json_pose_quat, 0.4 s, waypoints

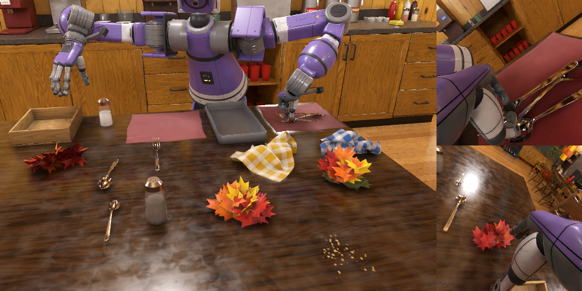R 497 -297 950, 0 0 -100, 100 0 0, 96, tips 15 -12 123, 21 106 124, 4 106 125, -13 107 122. L 101 353 768, -14 -5 -99, 91 38 -15, 7, tips 19 -30 107, 18 -61 107, 6 -43 69, -10 -41 61. Base. Camera 1397 418 1258, -87 -24 -44, -26 97 0
{"right": {"position": [0.497, -0.297, 0.950], "rotation": [0.001, 0.707, 0.707, 0.000], "gripper": 0.096, "thumb": [0.015, -0.012, 0.123], "index": [0.021, 0.106, 0.124], "middle": [0.004, 0.106, 0.125], "ring": [-0.013, 0.107, 0.122]}, "left": {"position": [0.101, 0.353, 0.768], "rotation": [0.045, -0.554, -0.829, 0.062], "gripper": 0.007, "thumb": [0.019, -0.030, 0.107], "index": [0.018, -0.061, 0.107], "middle": [0.006, -0.043, 0.069], "ring": [-0.010, -0.041, 0.061]}, "base": [0.000, 0.000, 0.000]}

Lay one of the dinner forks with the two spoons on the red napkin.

{"left": {"rotation": [0.044, -0.554, -0.829, 0.063], "gripper": 0.008, "thumb": [0.019, -0.029, 0.108], "index": [0.018, -0.062, 0.107], "middle": [0.006, -0.043, 0.068]}}
